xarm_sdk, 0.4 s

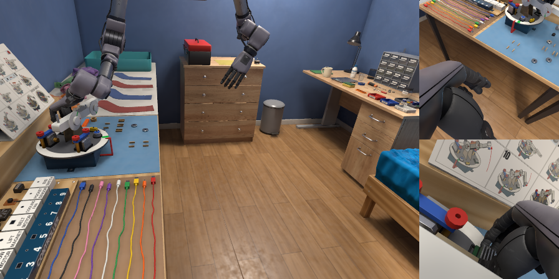R 322 -505 102, -2 -4 -100, -35 -94 4, 16, tips 15 30 124, 22 61 126, 5 62 125, -12 43 56, -28 40 51. L 180 211 269, -53 -26 -81, -77 55 32, 96, tips 15 12 123, 26 -105 124, 5 -106 125, -16 -106 122, -40 -102 103. Base. Camera 1364 -141 568, -86 20 -46, 20 98 5
right.set_servo_cartesian([322.0, -504.8, 102.4, 177.6, 0.1, -20.4])
right.set_gripper_position(146)
right.move_thumb(14.6, 30.2, 124.4)
right.move_index(21.7, 61.3, 125.7)
right.move_middle(5.0, 62.1, 124.7)
right.move_ring(-11.8, 42.8, 55.7)
right.move_little(-27.7, 40.1, 51.2)
left.set_servo_cartesian([179.8, 211.0, 268.6, 158.2, -29.5, -114.5])
left.set_gripper_position(850)
left.move_thumb(15.0, 12.0, 123.1)
left.move_index(25.9, -105.4, 124.4)
left.move_middle(5.0, -106.2, 125.3)
left.move_ring(-16.1, -106.3, 121.7)
left.move_little(-39.7, -102.0, 103.2)
base.move(0.0, 0.0, 0.0)

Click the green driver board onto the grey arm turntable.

right.set_servo_cartesian([323.3, -504.9, 101.2, 177.8, -0.8, -20.8])
right.set_gripper_position(14)
right.move_thumb(18.6, 54.2, 115.4)
right.move_index(20.7, 47.5, 120.8)
right.move_middle(5.0, 52.4, 120.2)
right.move_ring(-11.6, 42.4, 56.0)
right.move_little(-27.5, 40.2, 51.1)
left.set_servo_cartesian([179.9, 210.7, 268.5, 158.2, -29.6, -114.5])
